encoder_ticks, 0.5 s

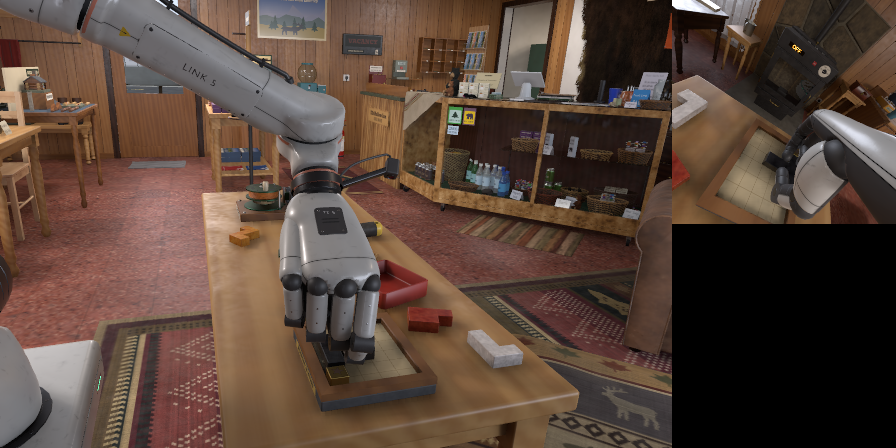R joints -1 3 116 -63 84 89, 495 -125 28, 1 0 -100, -10 -100 0, 4, tips 24 48 155, 25 84 157, 9 62 95, -14 57 86, -30 57 77. Torso joints 329. Base. Camera 307 -614 361, 32 90 -31, 95 -32 3
2036,2087,3369,1328,3001,3063,4,24,48,155,25,84,157,9,62,95,-14,57,86,-30,57,77,329,0,0,2048

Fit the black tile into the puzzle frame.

2035,2055,3364,1319,3020,3026,0,26,65,147,28,68,148,9,64,90,-14,59,81,-30,59,73,330,0,0,2048
